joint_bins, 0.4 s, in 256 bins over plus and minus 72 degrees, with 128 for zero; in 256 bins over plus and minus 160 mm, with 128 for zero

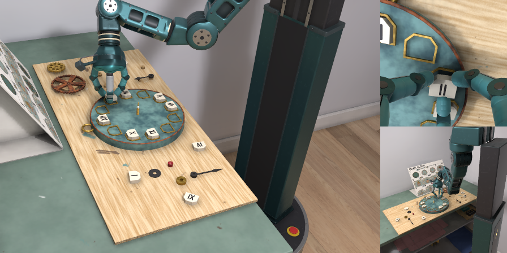R joints 43 26 82 42 -107 98, 447 -242 58, 0 0 -100, -60 -80 0, 27, tips 0 -23 152, 18 10 152, -20 12 152. Torso joints 699. Base. Camera 1219 749 889, -61 -53 -60, -70 71 9

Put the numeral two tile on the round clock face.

128 127 127 127 134 132 21 128 128 128 128 128 128 128 128 128 128 128 128 128
